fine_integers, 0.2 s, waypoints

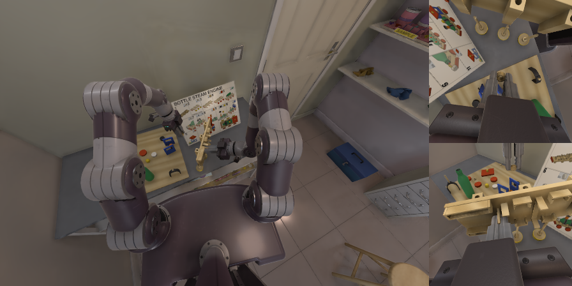R 363 -46 196, 39 81 -44, 91 -41 5, 4. L 470 78 220, -12 -22 -97, -92 39 3, 15. Base. Camera 9 -13 837, 51 -10 -85, -19 -98 0
36276,-4646,19605,-18959,-12758,-12316,390,47042,7753,22016,16107,-24250,1687,1467,0,0,0

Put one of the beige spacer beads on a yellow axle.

36109,-4365,19140,-18936,-12061,-12076,0,47127,7210,21615,15509,-24644,1923,0,-4,-7,-2
